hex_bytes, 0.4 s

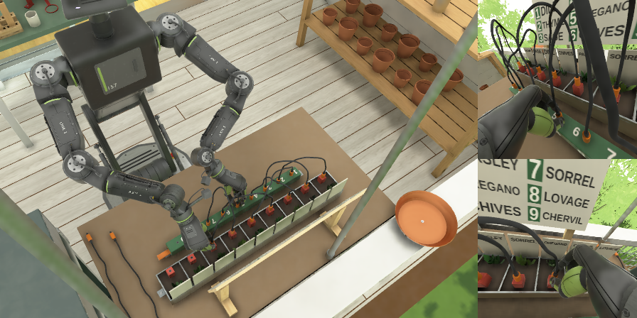R -56 1294 486, 39 91 12, 24 3 -97, 0, tips 15 36 123, 17 57 125, 7 45 63, -11 43 56, -22 41 51. L 28 1341 651, 9 91 -40, -100 10 0, 0, tips 16 -38 124, 16 -60 125, 7 -45 63, -10 -42 57, -22 -41 51. Base. Camera 2206, 2 85 53, 100 -3 0

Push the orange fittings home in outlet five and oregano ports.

7A57F489B800800800FED8008008008008008008008008008008008008008008007A981E87B800800800FFF800800800800800800800800800800800800800800800800800800
